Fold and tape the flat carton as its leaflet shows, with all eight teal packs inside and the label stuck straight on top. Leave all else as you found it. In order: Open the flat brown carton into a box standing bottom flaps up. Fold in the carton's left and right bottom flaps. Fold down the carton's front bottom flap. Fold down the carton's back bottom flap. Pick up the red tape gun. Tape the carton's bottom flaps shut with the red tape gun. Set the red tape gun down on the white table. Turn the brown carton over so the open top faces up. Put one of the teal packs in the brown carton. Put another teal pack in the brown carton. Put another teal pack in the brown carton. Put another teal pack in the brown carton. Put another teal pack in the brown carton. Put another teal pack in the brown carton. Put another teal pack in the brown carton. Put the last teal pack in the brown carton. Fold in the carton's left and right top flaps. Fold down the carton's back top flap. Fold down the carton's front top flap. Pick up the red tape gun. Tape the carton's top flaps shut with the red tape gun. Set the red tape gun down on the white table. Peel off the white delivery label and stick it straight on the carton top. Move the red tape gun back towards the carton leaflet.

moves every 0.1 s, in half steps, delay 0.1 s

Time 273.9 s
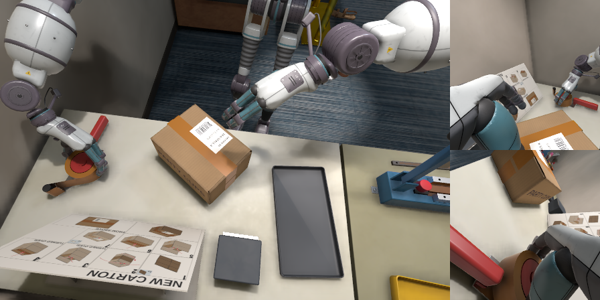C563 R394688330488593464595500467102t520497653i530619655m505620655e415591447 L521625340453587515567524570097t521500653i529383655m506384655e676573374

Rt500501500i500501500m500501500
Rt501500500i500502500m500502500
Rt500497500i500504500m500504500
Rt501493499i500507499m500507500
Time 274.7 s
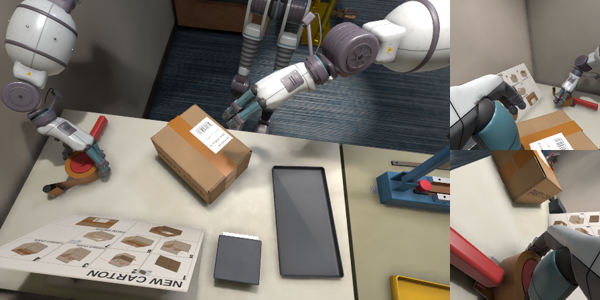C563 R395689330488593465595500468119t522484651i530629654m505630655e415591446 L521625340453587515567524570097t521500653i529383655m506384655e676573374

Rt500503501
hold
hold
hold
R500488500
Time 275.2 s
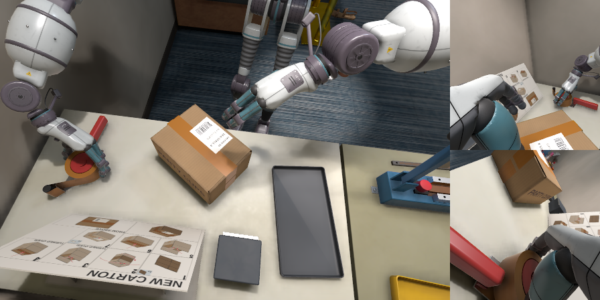C563 R394689330488593465595500467119t522487652i530629654m505630655e415591446 L521625340453587515567524570097t521500653i529383655m506384655e676573374

R503442503
R510394508
R522370520
R537376532
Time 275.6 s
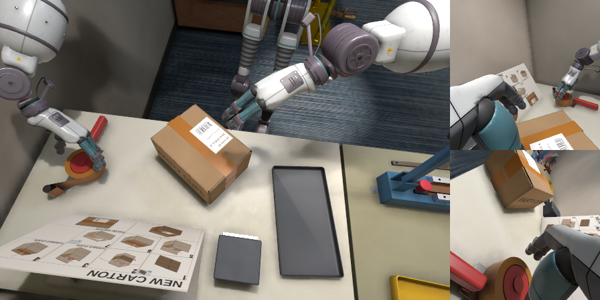C563 R396674331487593464594500467119t522487652i530629654m505630655e410583451 L521625339453587515567524570097t521500653i529383655m506384655e676573374

R547384538
R550400537e467428567
R534440524
R513480510
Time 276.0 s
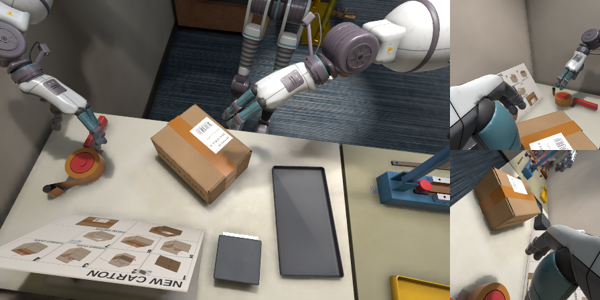C563 R405652339487592464594500467119t522487652i530629654m505630655e401567466 L521625340453587515567524570097t521500653i529383655m506384655e676573374

hold
hold
hold
hold
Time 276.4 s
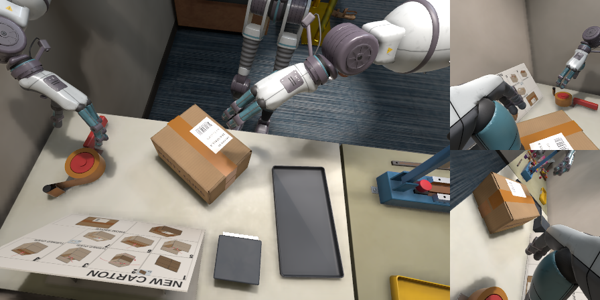C563 R405651339488593465595500467119t522487652i530629654m505630655e400565467 L521625340453587515567524570097t521500653i529383655m506384655e676573374

hold
hold
hold
hold
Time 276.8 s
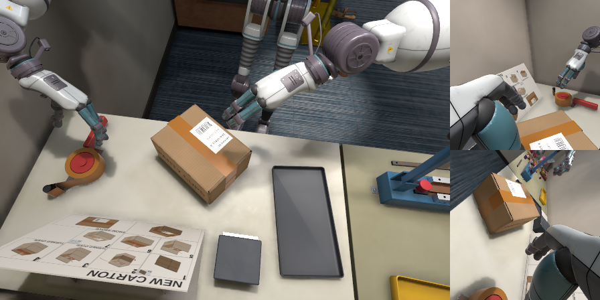C563 R406651339488593465595500467119t522487652i530629654m505630655e400565467 L521625340453587515567524570097t521500653i529383655m506384655e676573374

hold
hold
hold
hold
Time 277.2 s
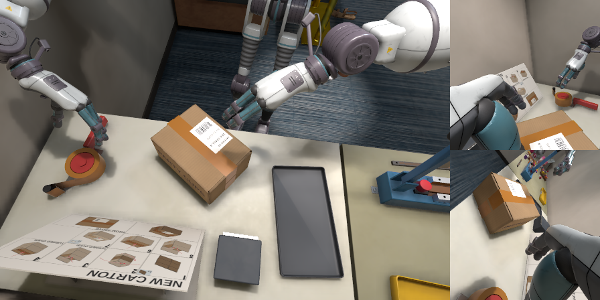C563 R406651339488593465595500467119t522487652i530629654m505630655e400565467 L521625340453587515567524570097t521500653i529383655m506384655e676573374

hold
L500500500
hold
hold
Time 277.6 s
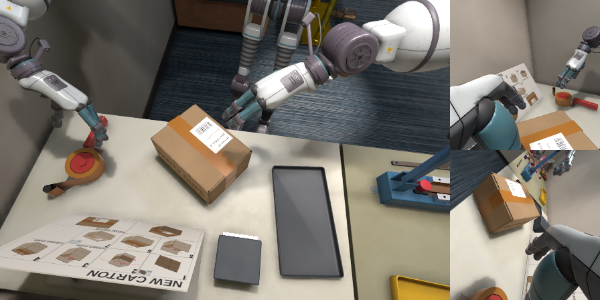C563 R406651339488593465595500467119t522487652i530629654m505630655e400565467 L521625340453587515567524570097t521500653i529383655m506384655e676573374

hold
hold
hold
hold
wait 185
done
